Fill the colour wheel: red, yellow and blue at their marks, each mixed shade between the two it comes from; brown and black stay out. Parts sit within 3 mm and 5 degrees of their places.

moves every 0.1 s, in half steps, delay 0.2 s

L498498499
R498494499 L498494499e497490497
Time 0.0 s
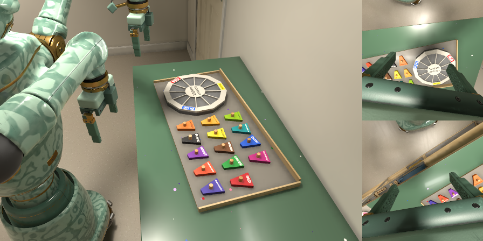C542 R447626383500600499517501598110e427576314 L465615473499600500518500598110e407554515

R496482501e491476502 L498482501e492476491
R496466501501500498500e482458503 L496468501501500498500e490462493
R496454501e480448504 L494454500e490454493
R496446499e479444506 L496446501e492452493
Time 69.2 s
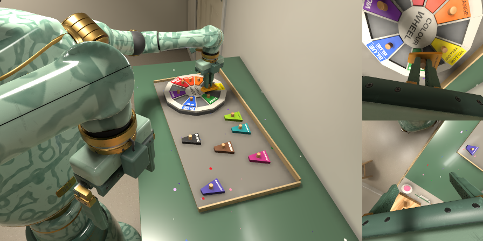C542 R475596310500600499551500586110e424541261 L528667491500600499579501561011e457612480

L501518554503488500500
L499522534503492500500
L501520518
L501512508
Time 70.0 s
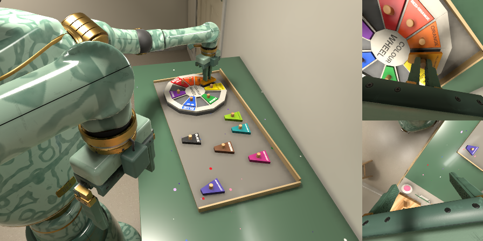C542 R475596310500600499551500586110e424541261 L529672506500600500571499570011e462612479

L499506502500498500500
L499514502
L498516499
L498516499
L500514500
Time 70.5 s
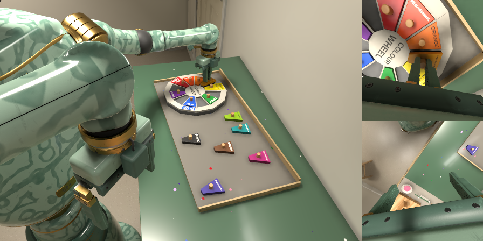C542 R476596310500600499551501586110e424541261 L529674507500600500571500571011e462612478

L499512502
hold
hold
L498500499
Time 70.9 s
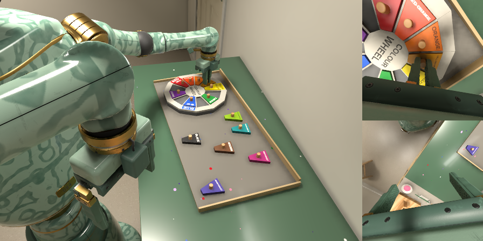C542 R475596310500600499551501586110e424541261 L529677507500600500571499571011e463613477

L498500499500498500500
hold
hold
L500500500500500500523
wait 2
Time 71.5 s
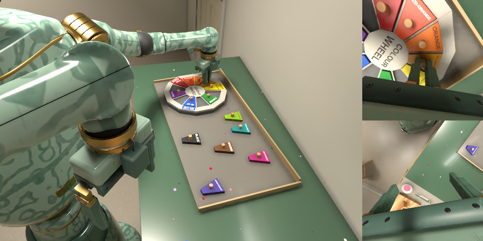C542 R475596310500600499551500586110e424541261 L529677507500600500570500571032e463613477

hold
L498496499
L498480499
L500464500
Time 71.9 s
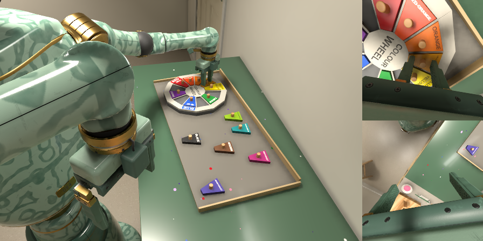C542 R476596310500600499551501586110e424541261 L529677507500600500570499571034e463613477

L505468491500502500500
L510482477500506500500
L516492459500510500500
L524494443499514502500
